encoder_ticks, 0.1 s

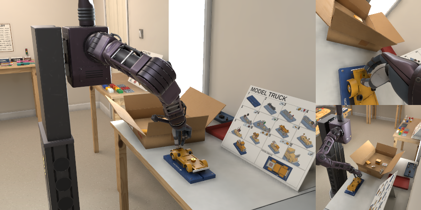R joints 57 79 -105 124 30 -22 33, 333 -227 70, 0 0 -100, 74 67 0, 24, tips 12 21 105, 20 58 105, 5 57 105, -8 34 55, -18 33 50. Torso joints 748. Base. Camera -217 -1262 575, 39 88 -28, 91 -41 -1
2696,2952,854,3457,2391,1800,2429,24,12,21,105,20,58,105,5,57,105,-8,34,55,-18,33,50,748,0,0,2048

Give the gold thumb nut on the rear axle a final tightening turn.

2678,2941,859,3440,2368,1809,2446,21,12,22,105,20,56,105,5,56,105,-8,34,55,-18,33,50,748,0,0,2048
